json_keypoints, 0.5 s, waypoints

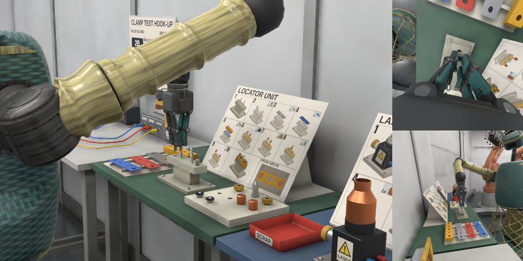R 665 80 130, 0 0 -100, 99 -17 0, 11. Camera -411 -1201 520, 65 73 -21, 74 -67 0
{"arm": {"points": [665.5, 79.8, 249.6, 649.9, 82.3, 129.7, 680.0, 77.1, 129.5]}}

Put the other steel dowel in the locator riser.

{"arm": {"points": [665.4, 79.7, 226.9, 651.9, 82.0, 106.9, 678.2, 77.5, 106.9]}}
